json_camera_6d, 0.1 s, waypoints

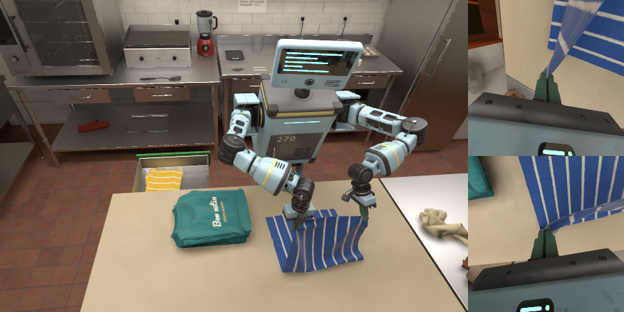R 246 288 1156, -3 79 61, 98 -9 16, 2. L 550 258 1201, 24 91 34, -16 -31 94, 2. Base. Camera 2004, 3 -75 -67
{"right": {"position": [0.246, 0.288, 1.156], "rotation": [-0.184, -0.600, 0.778, 0.983, -0.090, 0.162], "gripper": 0.002}, "left": {"position": [0.550, 0.258, 1.201], "rotation": [-0.957, 0.281, -0.071, -0.161, -0.312, 0.936], "gripper": 0.002}, "base": [0.000, 0.000, 0.000]}

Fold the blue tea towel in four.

{"right": {"position": [0.238, 0.291, 1.205], "rotation": [-0.186, -0.595, 0.782, 0.982, -0.090, 0.165], "gripper": 0.000}, "left": {"position": [0.542, 0.261, 1.251], "rotation": [-0.956, 0.287, -0.066, -0.159, -0.312, 0.937], "gripper": 0.003}, "base": [0.000, 0.001, 0.000]}
